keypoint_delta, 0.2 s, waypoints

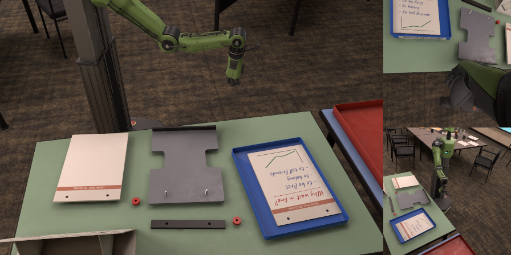R 211 943 1258, 28 78 55, -35 62 -70, 35, tips 15 22 124, 21 72 125, 4 72 125, -12 72 122. Base. Camera 1170, -1 71 70, 100 1 0

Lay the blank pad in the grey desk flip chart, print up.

R501500500500498503497503497t500500500i500500500m500499499r500500500 B443500500
